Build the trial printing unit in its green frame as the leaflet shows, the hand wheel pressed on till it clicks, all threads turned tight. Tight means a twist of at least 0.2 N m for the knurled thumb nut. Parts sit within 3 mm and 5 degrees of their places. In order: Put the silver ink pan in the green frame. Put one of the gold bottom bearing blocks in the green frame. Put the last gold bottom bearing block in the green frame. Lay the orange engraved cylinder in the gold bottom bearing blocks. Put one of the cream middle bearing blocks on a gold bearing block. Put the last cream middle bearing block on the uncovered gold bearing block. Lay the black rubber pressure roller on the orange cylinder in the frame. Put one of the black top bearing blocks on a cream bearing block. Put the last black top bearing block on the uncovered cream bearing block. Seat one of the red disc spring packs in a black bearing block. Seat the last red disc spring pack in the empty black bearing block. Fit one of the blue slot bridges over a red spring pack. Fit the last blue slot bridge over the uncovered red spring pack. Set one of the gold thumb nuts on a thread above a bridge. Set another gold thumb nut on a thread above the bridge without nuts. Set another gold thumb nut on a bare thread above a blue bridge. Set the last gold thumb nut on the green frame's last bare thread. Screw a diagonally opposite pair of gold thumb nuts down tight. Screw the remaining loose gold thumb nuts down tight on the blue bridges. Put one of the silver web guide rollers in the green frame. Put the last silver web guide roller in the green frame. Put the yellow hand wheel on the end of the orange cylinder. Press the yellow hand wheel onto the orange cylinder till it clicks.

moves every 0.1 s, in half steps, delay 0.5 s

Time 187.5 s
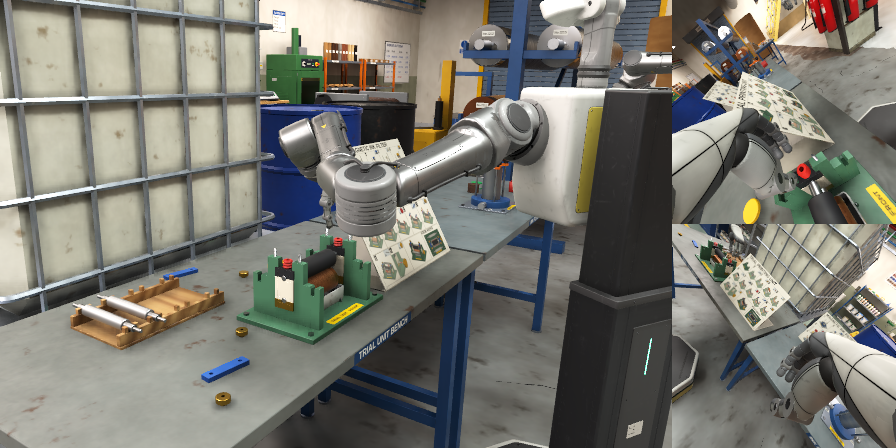C516 R704550690500600500401500517034t514526634i525576636m507576636r489576631e777494617 L504589577505600503446505416030t515472634i526426635m507426635r489456571e517553476

Lt495531500i493469500m499526460
Lt495531498i494472498m500517458
Li496482497m500506471
Li496492498m501501487
Lm501501493
Lm501500494
L500496498t501496501i500502501
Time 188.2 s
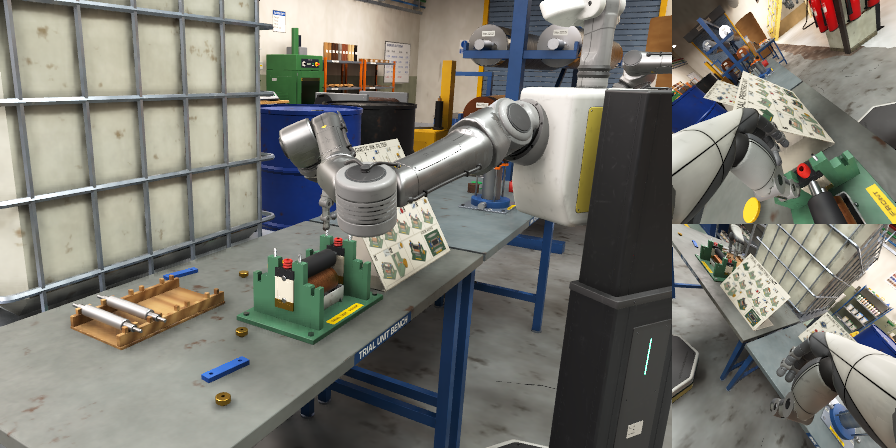C516 R704550690500600500401500517034t514526634i525576636m507576636r489576631e777494617 L504589577505600503447505416047t512489636i523405638m506447614r489456571e517553476

L498490494t501492501i500506501
L493482482t502489501i500509501
L483474463t502489500i500509500
L472468441t502491500i500505499
L461468417500496498500t502491497
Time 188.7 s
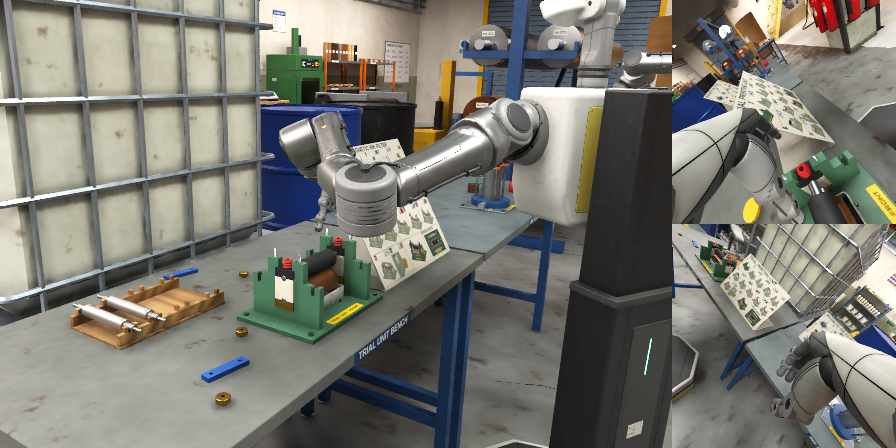C516 R704550690500600500401500517034t514526634i525576636m507576636r489576631e777494617 L504589577505600503447505416073t509510633i516388634m507453582r489456571e517553476

L451474398498490500500t502491493i500504499
L446484386498480500500t503490490i500507496
L442492384498470500500t503490491i500510493e558502454
L442500382496460500500t502490494i500510490
L442506382496454502500t501498497i500510491
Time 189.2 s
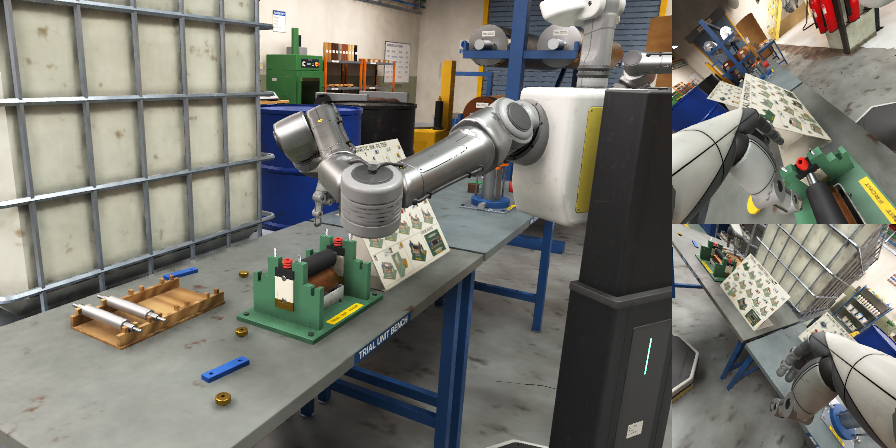C516 R704550690500600500401500517034t514526634i525576636m507576636r489576631e777494617 L501584570505600503447505416052t511496634i516401637m507453580r489456571e520553473

L444514384496452502500t500501499i500509495
L442520384496452502500i500504498e549534484
L442528384496452502500i500503499e544542491
L444536388496452502500t500498500
L446544390496452502500t501496500i500501500
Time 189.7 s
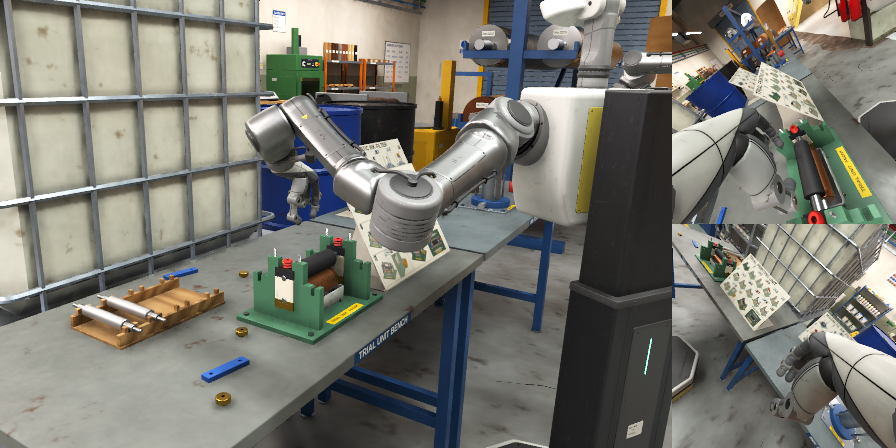C516 R704550690500600500401500517034t514526634i525576636m507576636r489576631e777494617 L487580543505600504465506406031t515480623i517413629m507453580r489456571e533555462

L449552394496450502500t501496500
L451562400496448502500t500499500i500502500
L455576408494446502500t500495499i501507498m500500498r500500498
L461588421494446502500t500499500i500501500m500500501r500501500
L468596433494446502500t500499500i500498500m500500501
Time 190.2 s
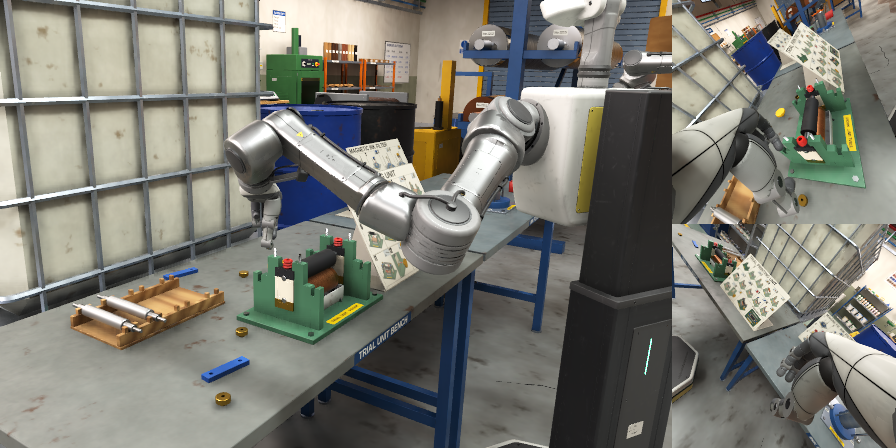C516 R704550690500600500401500517034t514526634i525576636m507576636r489576631e777494617 L471586514502600504507504400028t514481622i517422623m507453580r489456571e545562457

L478598451496450502500r500500501
L485586469496458502500
L493566484496470502500
L496540494496482504500
L498518498
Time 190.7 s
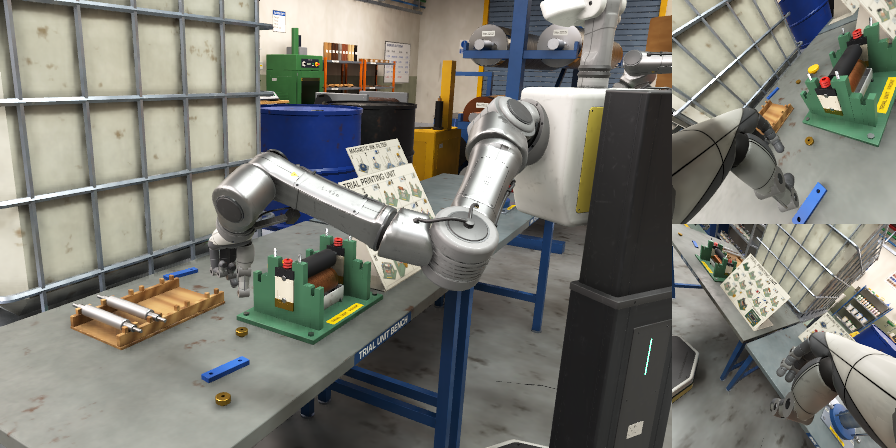C516 R704550690500600500401500517034t514526634i525576636m507576636r489576631e777494617 L459603490502600502550501413020t515476622i518426622m507453579r489456570e552569457

hold
L500500502500500500500
hold
L502502500
L502512500
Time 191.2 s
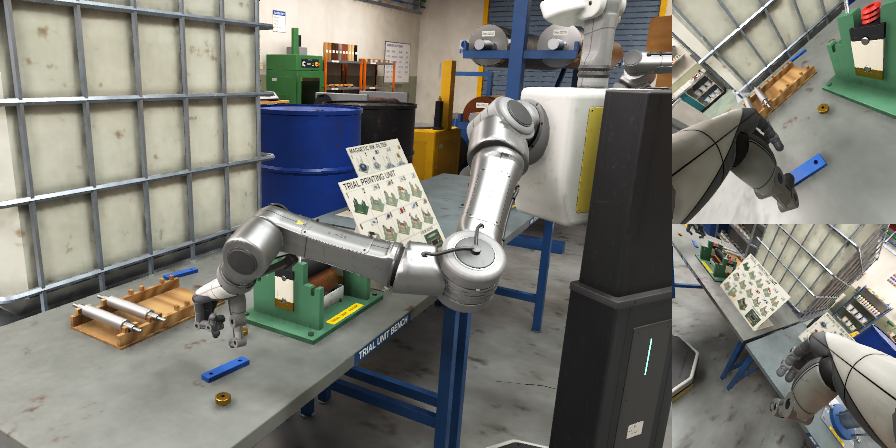C516 R704550690500600500401500517034t514526634i525576636m507576636r489576631e777494617 L455623482501600501575500433023t515477622i517422623m507453580r489457571e558579460

L502526500
L502540500
L502548498
L502548498
L500538500t500497500i500502500
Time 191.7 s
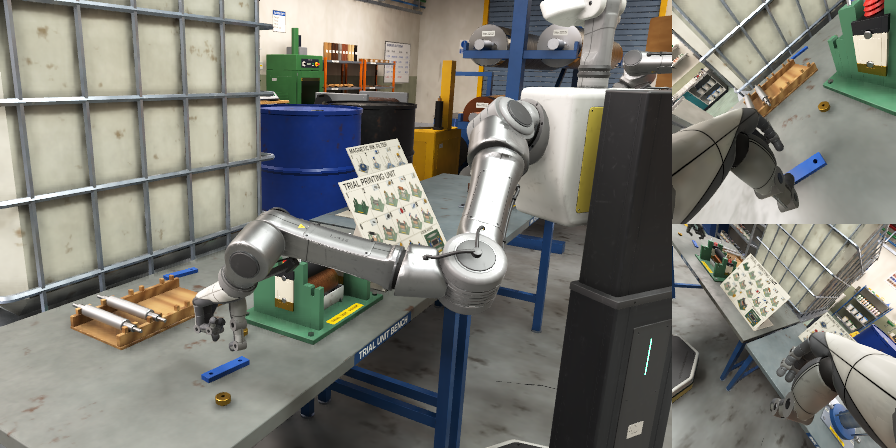C516 R704550690500600500401500517034t514526634i525576636m507576636r489576631e777494617 L455624482500600500575500434023t515477622i517422623m507453580r489457571e558580461

L500526500m500500499
L500514500t500499500i500500501m499500500
Lt500499500i500501500m499500500
Lt500495499i500504499m500500499r500500499
Lt500491498i501508498m501500496r500500497
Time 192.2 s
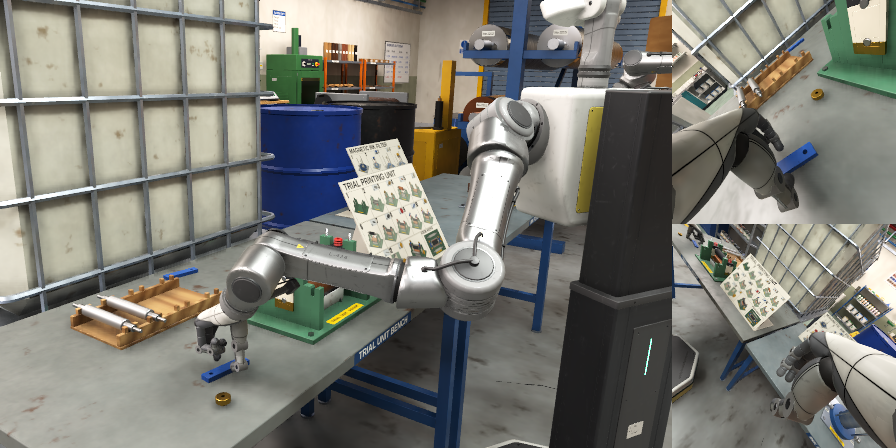C516 R704550690500600500401500517034t514526634i525576636m507576636r489576631e777494617 L455635482501600500575500434023t515477622i517422623m507453580r489457571e559584463

Lt501487497i502513496
Lt501486497i502514496m500500497r500500497
Lt501487497i502512497m500500497r500500497
L502496500t501488497i502511497m500500497r500500497
L502492500t501487496i502512496m500500497r500500497
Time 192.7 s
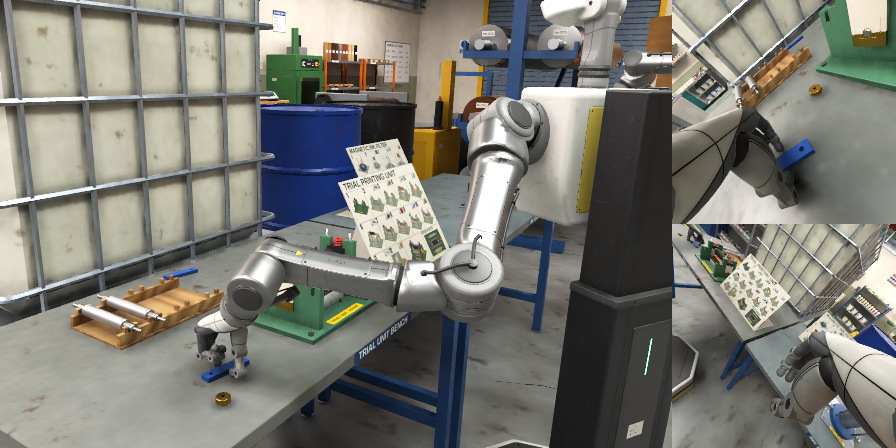C516 R704550690500600500401500517034t514526634i525576636m507576636r489576631e777494617 L455637482500600500575500434017t516472622i517426622m506453580r489457571e558585464

L500484500t501486496i502513495m500500497r500499497
L500468500t501486496m500500497r500499497
L500456500t501486496m500500497r500499497
L500454500t501486495m500500497
L500464500t501486495m500499498r500499498
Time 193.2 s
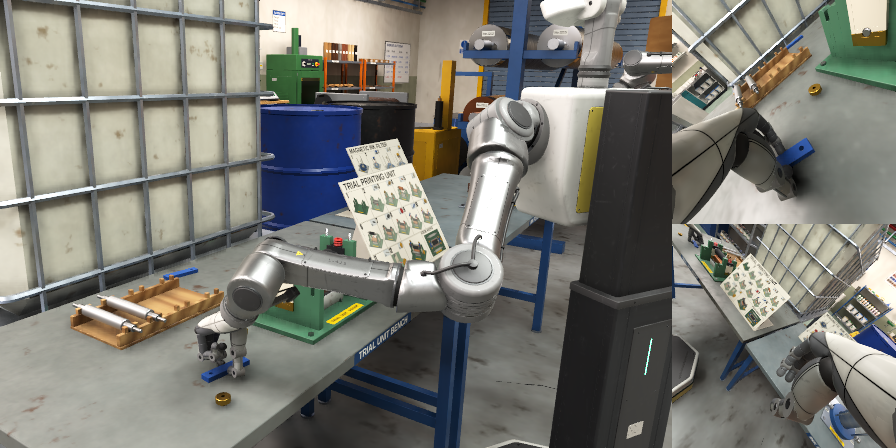C516 R704550690500600500401500517034t514526634i525576636m507576636r489576631e777494617 L455637482500600500575500434007t517466621i519433622m507453574r489456566e559585464

L502480500t501486495m500499498
Lt501486495m500499499r500498499
L500498500t501486495m500499499
L500498500t501486495
Lt501486495
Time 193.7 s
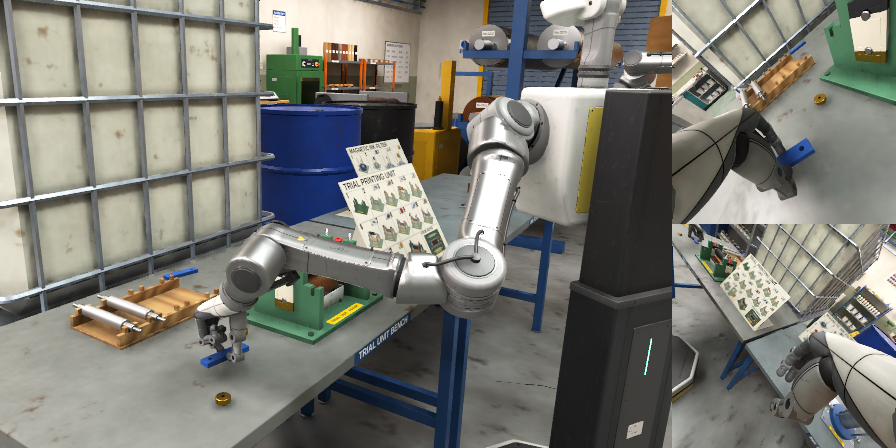C516 R704550690500600500401500517034t514526634i525576636m507576636r489576631e777494617 L455629482500600500575500434006t517465622i518433622m507453569r489455562e559582462

L502486502500506500500t501486495
L504470506500514500500t501486495
L507442516500528500500t501486495
L515418531500540500500t501486495
L524404553500550500500t501486495
L532402571500558500500t501486495
L539408589500560498500t501486495
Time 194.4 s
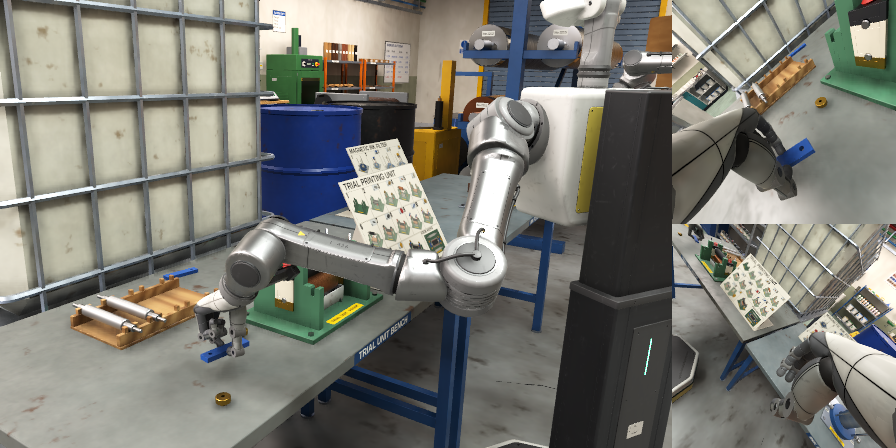C516 R704550690500600500401500517034t514526634i525576636m507576636r489576631e777494617 L455627482500600500574500433007t517465622i518433622m507451568r489453560e558580461

L543420601500560498500t501486495
L547434608500560498500t501486495
L548442610500562498500t501486495
L549454606500562496500t501486495
L545466600500560496500t501486495
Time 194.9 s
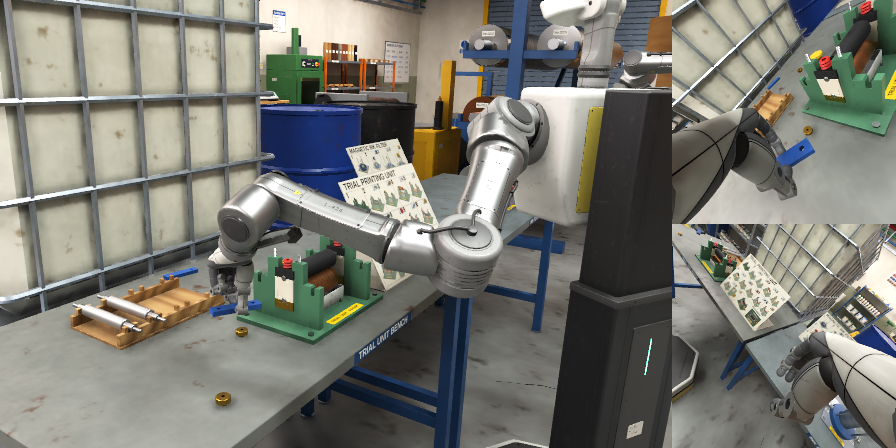C516 R704550690500600500401500517034t514526634i525576636m507576636r489576631e777494617 L460607492499600499546500411007t517465622i518433622m507451568r489453560e553569457

L537480583502560498500t501486495
L528492565502558498500t501486495
L519504545502548498500t501486495
L513514526500536498500t501486495
L508518510500522498500t501486495
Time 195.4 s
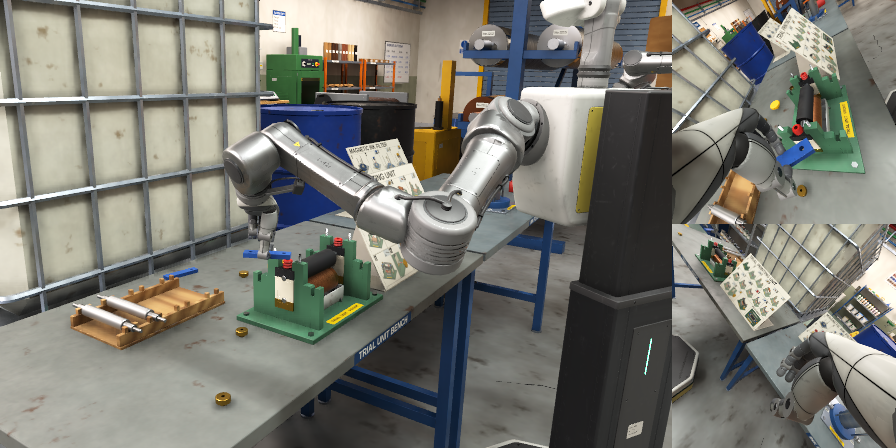C516 R704550690500600500401500517034t514526634i525576636m507576636r489576631e777494617 L472591518499600498494498400007t517465622i518433622m507451568r489453560e542561459

L504514502500510500500t501486495
L502508500t501486495
Lt501486495
Lt501486495
Lt501486495
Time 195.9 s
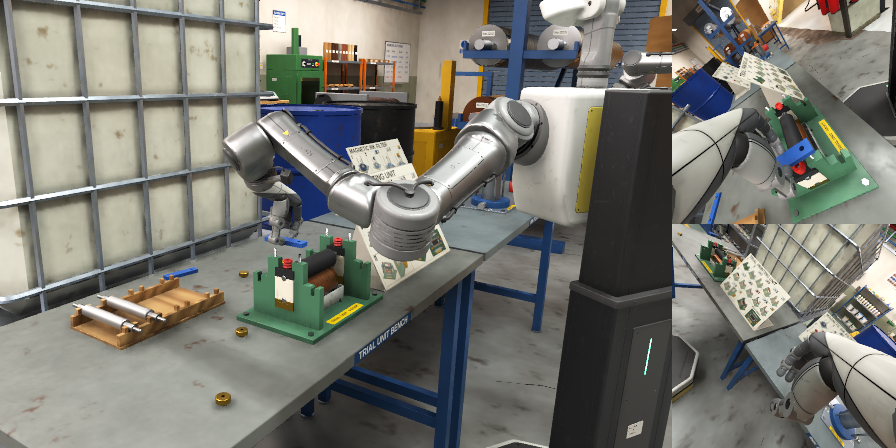C516 R704550690500600500401500517034t514526634i525576636m507576636r489576631e777494617 L478591534499600498451498413007t517465622i518433622m507451568r489453560e531559465

Lt501486495
L502500498t501486495
L502504498500498502500t501486495
L502506498t501486495
L502508498t501486495
L502508498t501486495
L502508500t501486495
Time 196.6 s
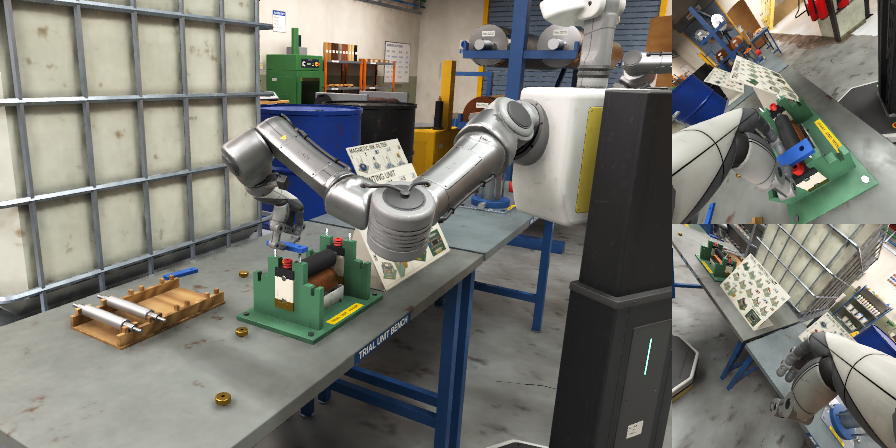C516 R704550690500600500401500517034t514526634i525576636m507576636r489576631e777494617 L479593534499600498447498415007t517465622i518433622m507451568r489453560e530560466

L502508500t501486495
L502510498t501486495
L500510498t501486495
L500508498t501486495
L502506500t501486495
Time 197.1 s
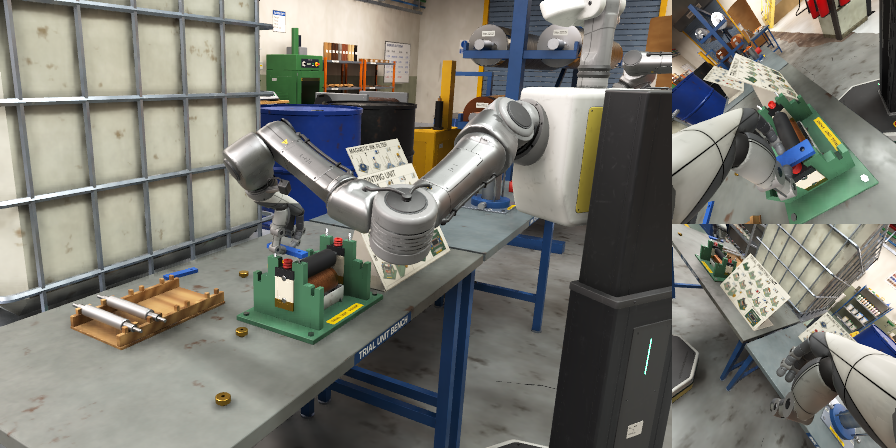C516 R704550690500600500401500517034t514526634i525576636m507576636r489576631e777494617 L479596534499600498448498415007t517465622i518433622m507451568r489453560e531561466

L502506498t501486495
L502504498t501486495
Lt501486495
Lt501486495
Lt501486495
